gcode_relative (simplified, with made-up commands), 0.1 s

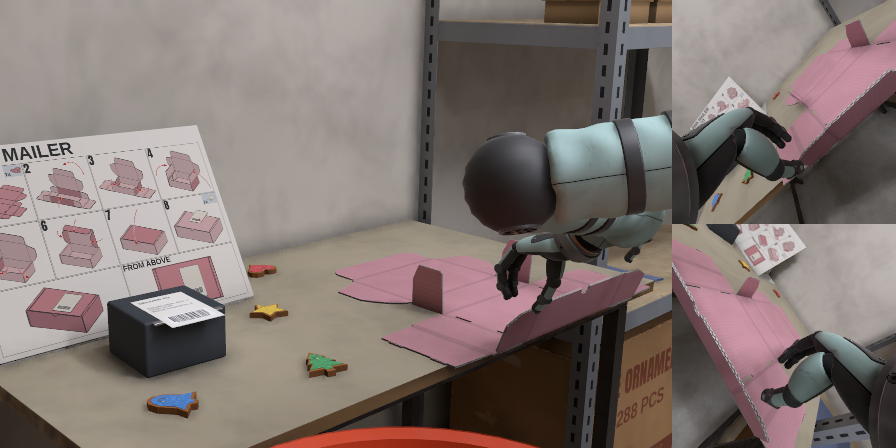R 505 -144 92, 19 3 -98, 93 31 19, 42, tips 13 12 104, 17 66 105, 4 67 105. L 468 145 88, 24 0 -97, -97 0 -24, 29, tips 13 -18 105, 18 -60 105, 4 -60 105. Base. Camera -171 1102 471, 70 -67 -25, -69 -73 1

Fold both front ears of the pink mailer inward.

T1 G91 G1 X-7.5 Y-8.4 Z-1.2 A0.6 B-0.5 C-3.8 S31.3
T1 M100 (thumb) -1.0 -10.4 1.9
T1 M100 (index) 0.0 4.9 1.0
T1 M100 (middle) 0.0 -1.7 1.0
T2 G91 G1 X0.0 Y0.0 Z0.0 A0.0 B0.0 C0.0 S28.6
